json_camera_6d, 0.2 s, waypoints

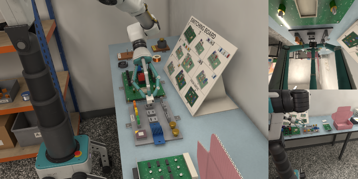R 61 18 1003, 17 93 -34, 83 -32 -46, 16, tips 0 -22 199, 17 10 199, -2 0 198. Base. Camera 616, -9 -84 -53
{"arm": {"position": [0.061, 0.018, 1.003], "rotation": [0.533, 0.200, 0.822, 0.829, -0.318, -0.460], "gripper": 0.016, "thumb": [0.000, -0.022, 0.199], "index": [0.017, 0.010, 0.199], "middle": [-0.002, 0.000, 0.198]}, "base": [0.000, 0.000, 0.000]}

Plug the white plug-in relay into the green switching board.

{"arm": {"position": [0.056, 0.025, 1.013], "rotation": [0.494, 0.225, 0.840, 0.855, -0.303, -0.422], "gripper": 0.001, "thumb": [0.000, -0.013, 0.196], "index": [0.006, -0.001, 0.194], "middle": [0.003, -0.002, 0.196]}, "base": [0.000, 0.000, 0.000]}
